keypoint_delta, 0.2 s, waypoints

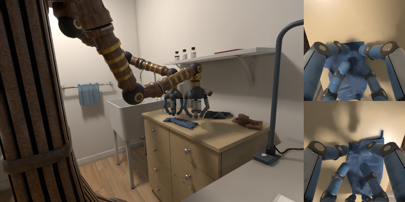R 256 278 923, 0 100 0, -97 0 26, 40, tips 0 -30 179, 29 0 179, 0 30 179, -30 0 179. L 143 300 1089, 0 100 0, 27 1 96, 34, tips 0 27 179, 27 0 179, 0 -26 179, -27 0 179. Base. Camera 494, -1 18 98, 100 7 0

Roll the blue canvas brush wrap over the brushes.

R499506502505499498496499501t500500500i499500499m500500500r500500499 L500503500498500495501500504t500499499i500500500m500500500r500500500 B500500500
